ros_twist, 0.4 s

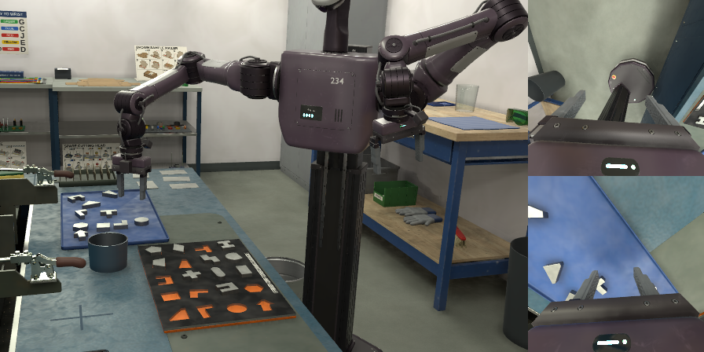R 212 -572 65, 0 0 -100, -6 100 0, 63. L 267 234 281, -25 8 -96, 64 -73 -23, 110. Base. Camera 1763 435 621, -91 -34 -26, -36 93 4

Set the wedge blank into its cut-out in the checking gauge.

right_twist: {linear: {x: -0.136, y: -0.191, z: -0.001}, angular: {x: 0.00, y: 0.01, z: -0.31}}
right_gripper: {position: 0.063}
left_twist: {linear: {x: 0.000, y: 0.000, z: 0.000}, angular: {x: 0.00, y: 0.00, z: 0.00}}
left_gripper: {position: 0.110}
cmd_vel: {linear: {x: 0.000, y: 0.000}, angular: {z: 0.000}}
